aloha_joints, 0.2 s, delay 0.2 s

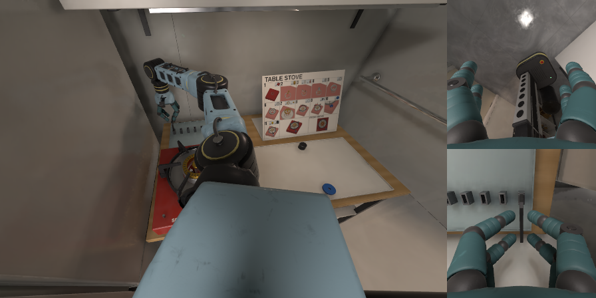R joints 73 80 -71 52 86 -90 -46, 398 -672 948, 0 0 -100, 96 29 0, 15, tips 19 -16 131, 19 15 131, -19 16 131, -19 -16 131. L joints 77 142 -47 133 -61 109 -34, 156 458 1133, -5 7 -100, 83 -55 -8, 112, tips 19 66 131, 19 -66 131, -19 -66 131, -19 66 131. Torso joints 696. Base. Head -83 48. Camera 61 -80 1395, 8 -67 -74, -99 -12 0
[1.339, 2.470, -0.814, 2.322, -1.072, 1.909, -0.599, 1.00, 0.019, 0.066, 0.131, 0.019, -0.066, 0.131, -0.019, -0.066, 0.131, -0.019, 0.066, 0.131, 1.279, 1.392, -1.246, 0.901, 1.506, -1.567, -0.795, 0.13, 0.019, -0.016, 0.131, 0.019, 0.015, 0.131, -0.019, 0.016, 0.131, -0.019, -0.016, 0.131, 0.696, 0.000, 0.000, 0.000, -1.449, 0.831]

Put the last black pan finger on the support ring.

[1.339, 2.470, -0.814, 2.322, -1.073, 1.909, -0.599, 1.00, 0.019, 0.066, 0.131, 0.019, -0.066, 0.131, -0.019, -0.066, 0.131, -0.019, 0.066, 0.131, 1.213, 1.386, -1.261, 0.892, 1.545, -1.497, -0.797, 0.13, 0.019, -0.015, 0.131, 0.019, 0.015, 0.131, -0.019, 0.016, 0.131, -0.019, -0.016, 0.131, 0.696, 0.000, 0.000, 0.000, -1.449, 0.831]
